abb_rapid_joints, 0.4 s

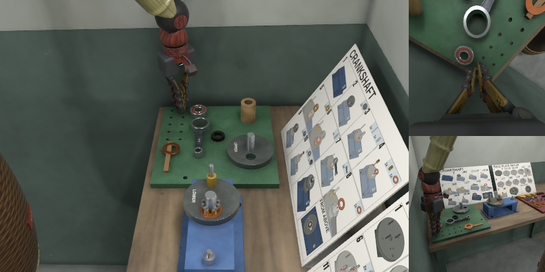R joints -21 33 34 76 7 34 -89, 631 256 41, 4 9 -100, -96 -26 -6, 6. Torso joints 302. Camera 418 -713 743, 21 74 -64, 95 -31 -4
MoveAbsJ [-21.4,32.7,33.7,75.8,7.1,33.8,-89.4], vmax, fine, tool0;
g_MoveTo 5.5;
Set_torso [302.0];

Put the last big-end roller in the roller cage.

MoveAbsJ [-21.1,30.8,33.3,76.8,7.5,34.9,-89.3], vmax, fine, tool0;
g_MoveTo 0.0;
